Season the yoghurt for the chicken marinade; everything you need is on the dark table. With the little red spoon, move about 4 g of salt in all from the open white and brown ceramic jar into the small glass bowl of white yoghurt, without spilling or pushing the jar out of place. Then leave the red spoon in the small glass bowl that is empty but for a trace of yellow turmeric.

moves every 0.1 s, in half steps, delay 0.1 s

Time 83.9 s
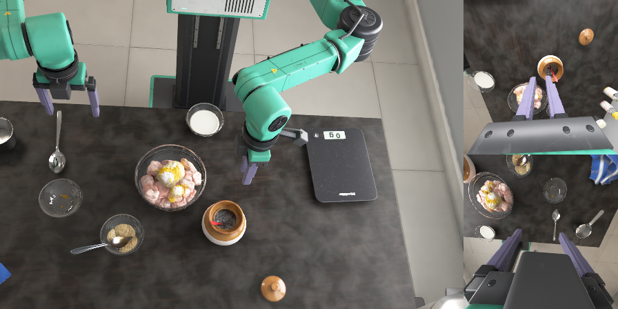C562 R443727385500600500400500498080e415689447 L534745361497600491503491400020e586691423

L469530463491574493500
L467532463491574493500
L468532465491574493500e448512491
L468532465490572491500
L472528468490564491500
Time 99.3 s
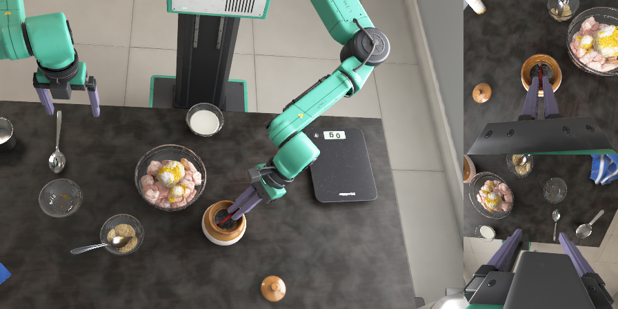C562 R443727385500600501400500498080e415689448 L532774351450581470449500586009e601715432

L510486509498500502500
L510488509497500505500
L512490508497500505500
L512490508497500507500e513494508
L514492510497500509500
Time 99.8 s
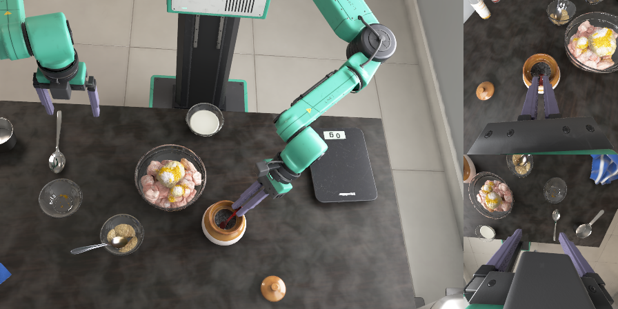C562 R443727385500600501400500498080e415689448 L534771352447578468449501586009e605715435

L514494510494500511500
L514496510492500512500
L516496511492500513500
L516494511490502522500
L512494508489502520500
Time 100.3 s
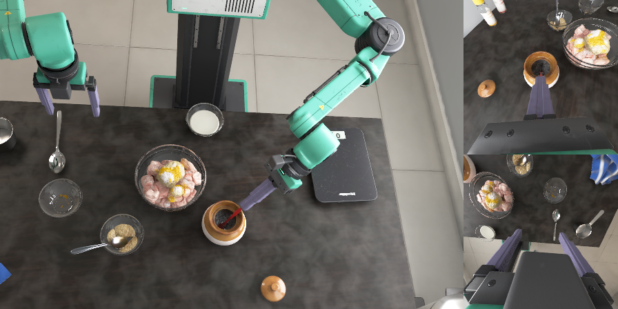C562 R443727385500600501400500498080e415689447 L538770355438569463449500586000e611715440

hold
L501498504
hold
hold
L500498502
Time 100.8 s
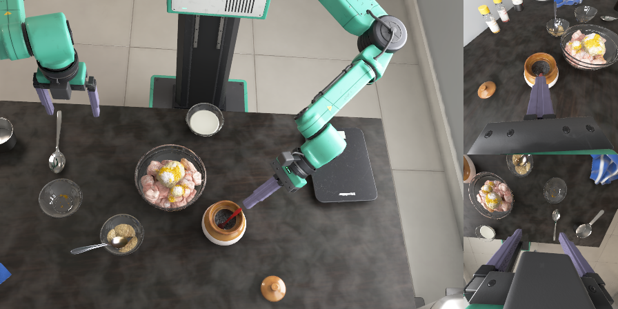C562 R443727385500600501400500498080e415689447 L539770355433564461449500586000e613717443

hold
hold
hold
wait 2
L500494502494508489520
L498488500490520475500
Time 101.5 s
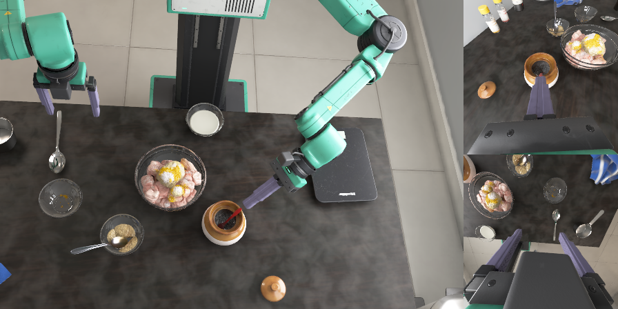C562 R443727385500600501400500498080e415689447 L539769355435565461451503587000e613716443

L496486501485534462500
L496486501482544452500
L496490499483548448500
L496492499485552450500
L498492500488554451500
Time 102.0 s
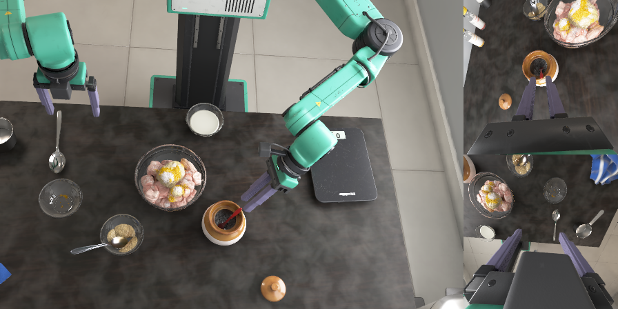C562 R443727385500600500400500498080e415689447 L538767354451582472490527596020e608712436

L498492500492556453500
L496492501496560454500e438468458
L496492499499560458500
L498492498502562461500
L498494500506562463500
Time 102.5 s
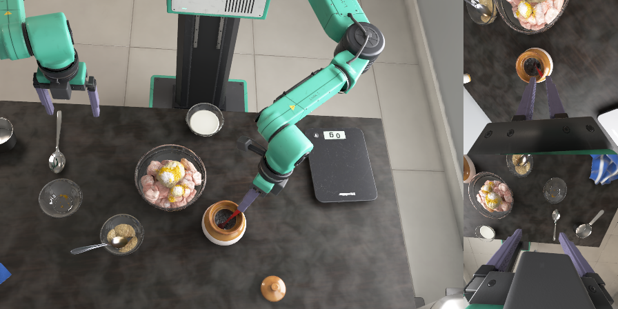C562 R443727385500600500400500498080e415689447 L537765354477596487553523582020e593705425

L498494500507554468500
L498496502508546474500
L498496502507534481500
L500496502504524487500
L502498502501514494500
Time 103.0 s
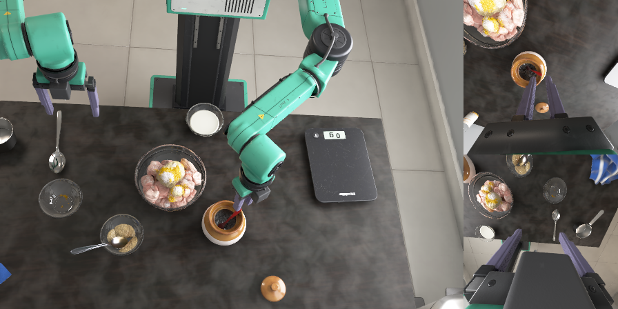C562 R443727385500600500400500498080e415689447 L536764353498600500585502552020e574702420

hold
L503500504500500500500
hold
hold
hold
hold
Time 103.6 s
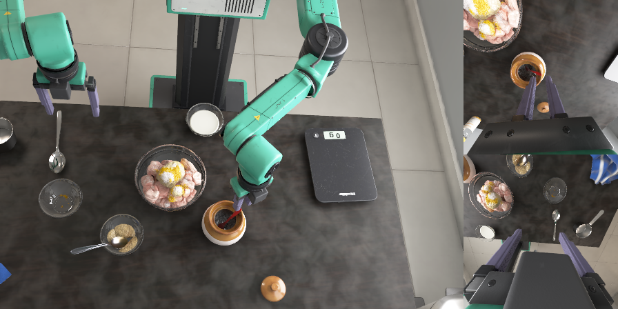C562 R443727385500600501400500498080e415689447 L536764353500600500587500548020e572702420

hold
hold
hold
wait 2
L500520502500496500500
L500540500500494500500
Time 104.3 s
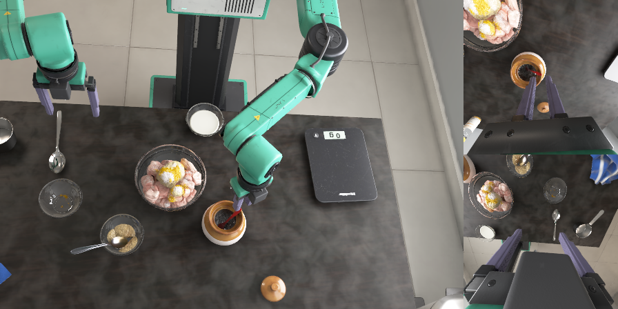C562 R443727385500600501400500498080e415689447 L536765353500600500587500549020e571703420

L502538500
L502524502
L498512500
L494502499
L492498499
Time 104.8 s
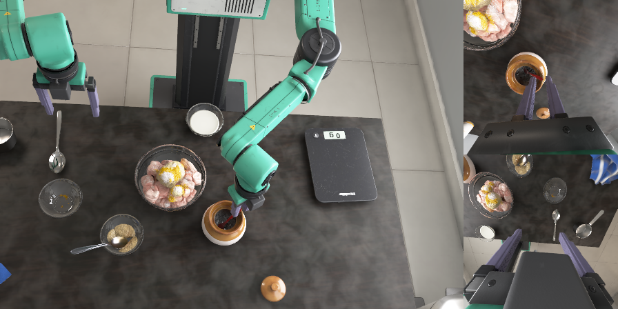C562 R443727385500600501400500498080e415689447 L536773352500600500586500551020e569706420

L491498497
L489496496496500503500
L489494496495500507500
L489494496495500507500
L487494496495500507500
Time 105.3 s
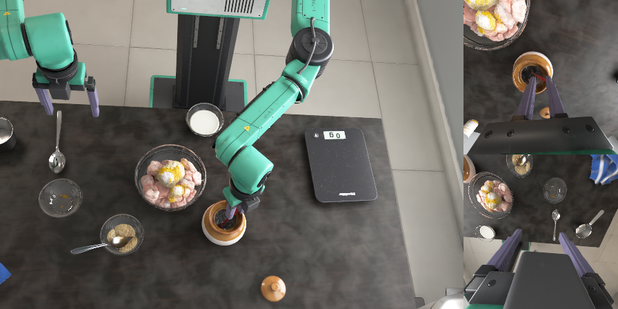C562 R443727385500600501400500498080e415689447 L532772351498600499586502551020e566706420

L487494494495500507500
L487494494495500507500
L487494494495500509500
L489494496497500507500
L494496499499500504500
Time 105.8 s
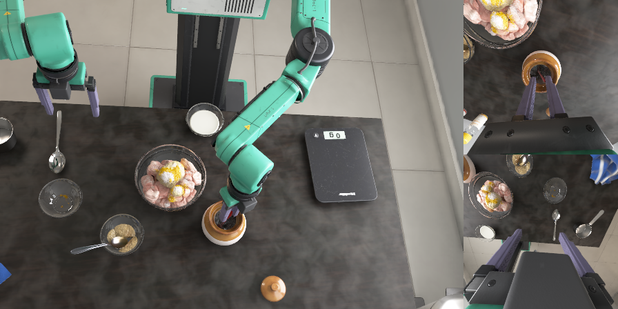C562 R443727385500600501400500498080e415689447 L528771348491599495586511551020e565706420

L498496502498500502500
hold
hold
hold
hold
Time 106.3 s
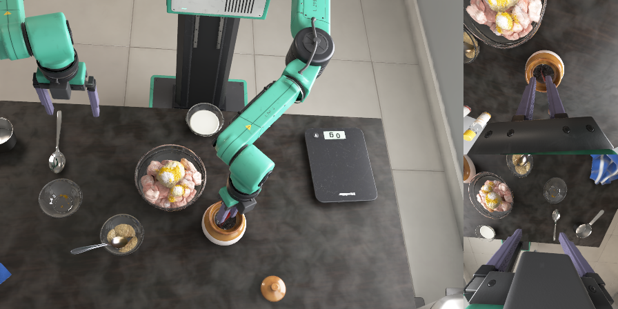C562 R443727385500600501400500498080e415689447 L527771348489599494585512550020e565706420

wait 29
L503496504500500500480
hold
hold
hold
hold
hold
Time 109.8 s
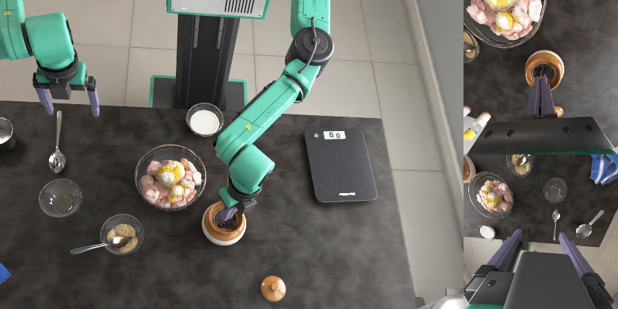C562 R443727385500600501400500498080e415689447 L527770348490599494585512550001e565706420

hold
L501488504
L505482505498500502500e512488498
L518488513494506511500e570496505
L534498523489510520500e612506514
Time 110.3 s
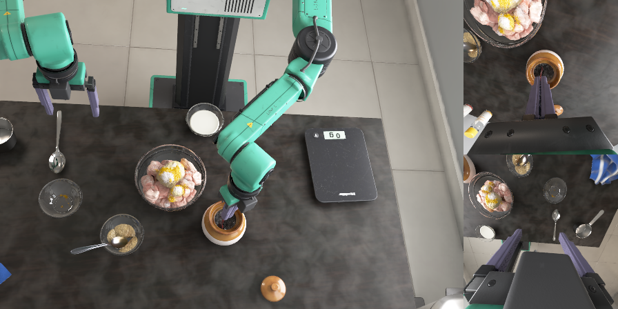C562 R443727385500600501400500498080e415689447 L528768348488599493586514550001e567705419

L537504524490510522500
L528510520491508518500
L512508510
L503502504499502504500
hold
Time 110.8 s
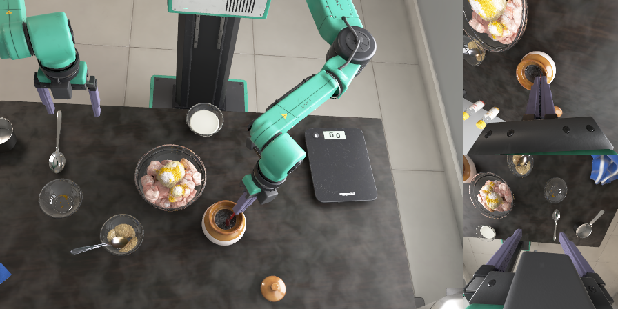C562 R443726385500600500400500498080e415689448 L534770352474596487586529542001e588707424

hold
L503498504
hold
L502498502500500500528
hold
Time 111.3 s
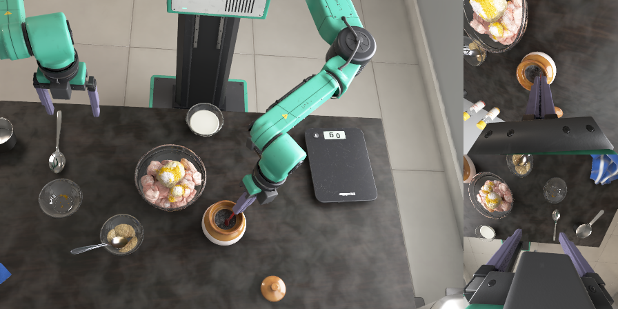C562 R443727385500600501400500498080e415689447 L534770352473596487586530542001e589707424

hold
hold
hold
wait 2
L501496504
hold
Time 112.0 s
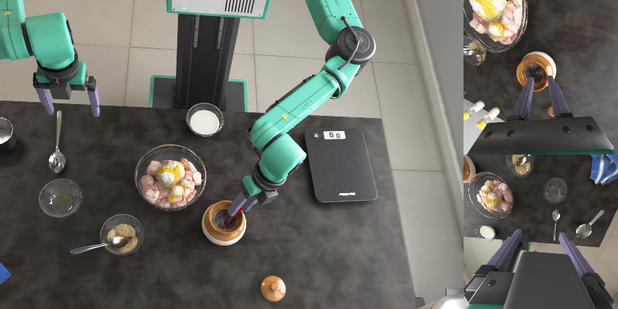C562 R443727385500600501400500498080e415689448 L534770352474596487586529542029e589707424

L505502503
L507506503504482501500
L505502503515444508500
L503498504524414512500
L500498502527404514500e496498499
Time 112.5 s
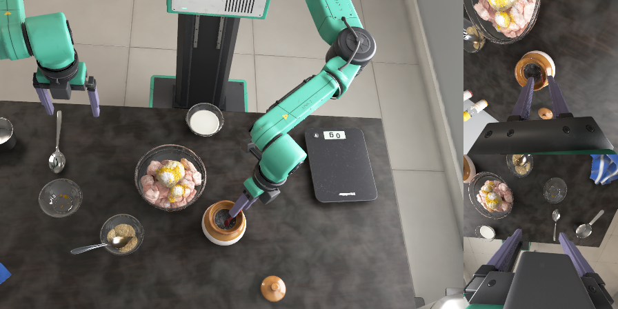C562 R443727385500600501400500498080e415689448 L535771352474596487570528566029e589708424

L500498502527402514500
L500498502527402514500
L503500504524414508500
L502498502515442495500
L500498502512464488500
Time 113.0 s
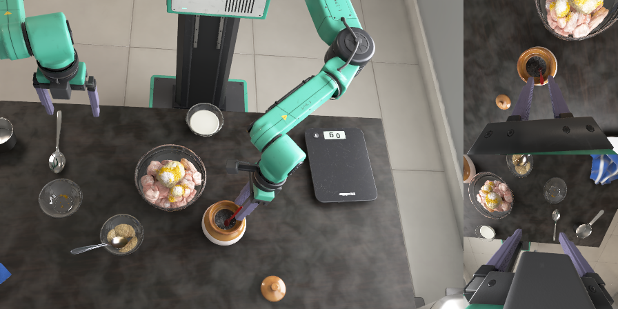C562 R443727385500600501400500498080e415689447 L535771352476596488493511599029e588708424

L500500502511472484500
L501500504511474484500
L501500504511474484500
L500500502513472484500
L502500502513472484500
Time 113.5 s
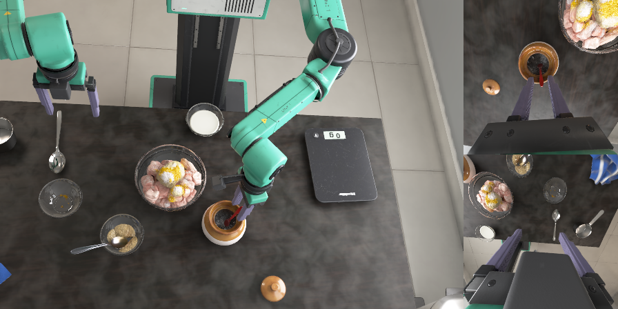C562 R443727385500600500400500498080e415689447 L535771352493600495468502595029e578706421

L501498504510478486500
hold
L503498504
hold
hold
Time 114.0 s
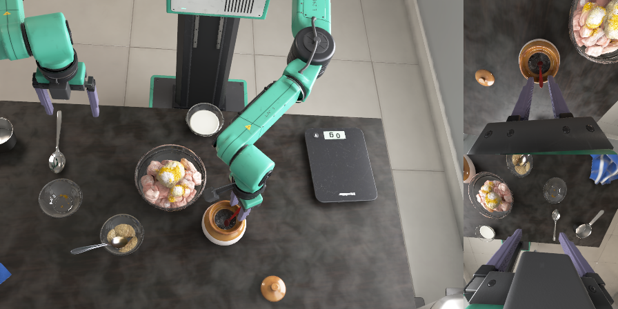C562 R443727385500600501400500498080e415689447 L534771352501600501456500590029e566706420

hold
hold
hold
hold
hold
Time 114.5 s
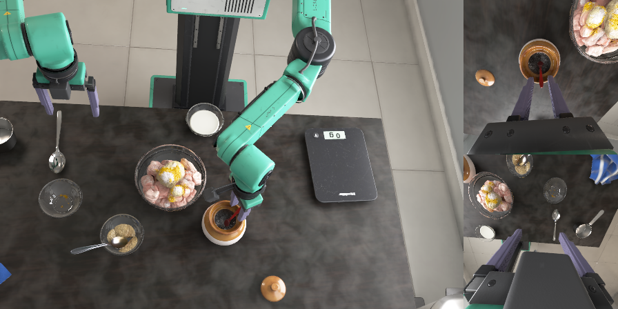C562 R443727385500600501400500498080e415689448 L534771352501600500456500590029e566706420

hold
L503502504498500500488
L503506506498500502500
hold
hold
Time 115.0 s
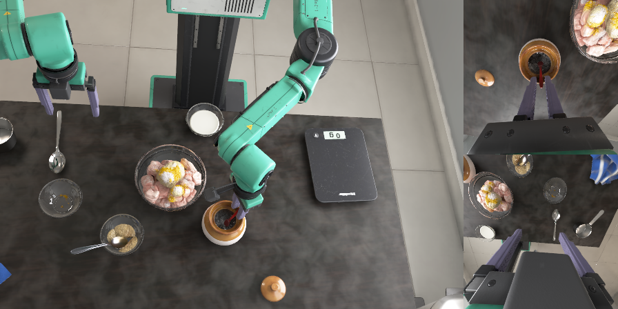C562 R443727385500600501400500498080e415689447 L535772352500600500456500590017e568706420

L501500504
hold
hold
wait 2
L503498504500500500483
hold
